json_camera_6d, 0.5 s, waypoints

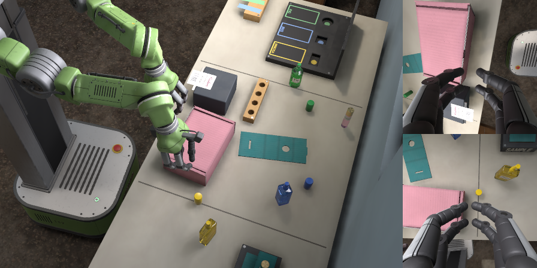R -46 71 1319, 25 60 76, -32 79 -52, 5, tips 18 -10 146, 18 11 147, -18 11 146, -18 -11 147. L -86 -85 1457, 24 60 76, -92 -12 38, 22, tips 19 19 146, 18 -19 147, -18 -19 147, -18 19 147. Base. Camera 2094, 0 -55 -83
{"right": {"position": [-0.046, 0.071, 1.319], "rotation": [0.914, 0.115, -0.389, -0.321, 0.791, -0.521], "gripper": 0.005, "thumb": [0.018, -0.010, 0.146], "index": [0.018, 0.011, 0.147], "middle": [-0.018, 0.011, 0.146], "ring": [-0.018, -0.011, 0.147]}, "left": {"position": [-0.086, -0.085, 1.457], "rotation": [-0.321, 0.791, -0.521, -0.916, -0.119, 0.383], "gripper": 0.022, "thumb": [0.019, 0.019, 0.146], "index": [0.018, -0.019, 0.147], "middle": [-0.018, -0.019, 0.147], "ring": [-0.018, 0.019, 0.147]}, "base": [0.000, 0.000, 0.000]}

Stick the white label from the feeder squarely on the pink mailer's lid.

{"right": {"position": [-0.049, 0.071, 1.318], "rotation": [0.913, 0.113, -0.391, -0.321, 0.791, -0.520], "gripper": 0.006, "thumb": [0.018, -0.011, 0.146], "index": [0.018, 0.011, 0.146], "middle": [-0.018, 0.011, 0.146], "ring": [-0.018, -0.011, 0.146]}, "left": {"position": [-0.088, -0.085, 1.456], "rotation": [-0.321, 0.792, -0.519, -0.916, -0.119, 0.384], "gripper": 0.022, "thumb": [0.019, 0.019, 0.147], "index": [0.018, -0.019, 0.147], "middle": [-0.018, -0.019, 0.147], "ring": [-0.018, 0.019, 0.147]}, "base": [-0.041, -0.021, 0.145]}
